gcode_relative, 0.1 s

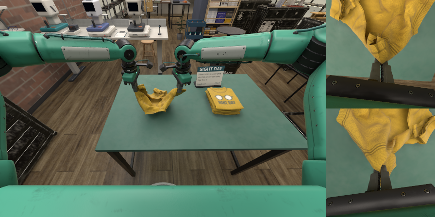R 613 -86 182, 6 1 -100, 94 34 6, 3. L 621 151 181, 6 0 -100, -99 14 -6, 4. Base. Head 0 49. Camera 134 0 577, 66 0 -75, 0 -100 0

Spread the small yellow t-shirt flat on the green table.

T1 G91 G1 X-0.3 Y-2.9 Z21.1 A0.3 B-1.3 C-1.5 S0.0
T2 G91 G1 X-0.1 Y2.4 Z20.8 A0.0 B-1.3 C0.7 S0.0
